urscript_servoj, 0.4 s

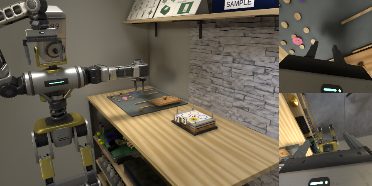R joints 157 13 -115 75 -27 105 -125, 337 -52 452, 0 0 -100, 0 -100 0, 110. L joints 86 78 94 84 -87 -86 -21, -189 637 88, -6 5 -100, 63 78 0, 48. Torso joints 408. Base. Camera 1311 -124 571, -85 43 -29, 46 89 -4
servoj([2.7410, 0.2252, -2.0113, 1.3025, -0.4719, 1.8298, -2.1820]) # right
rq_move(0) # right
servoj([1.4952, 1.3664, 1.6446, 1.4587, -1.5252, -1.4996, -0.3648]) # left
rq_move(144) # left
set_torso([0.408])
set_base([0.000, 0.000, 0.0000])

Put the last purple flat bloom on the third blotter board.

servoj([1.5518, 1.8002, 1.6770, 1.0106, -1.5815, -1.4131, -0.4344]) # left
set_base([0.000, 0.000, 0.0001])
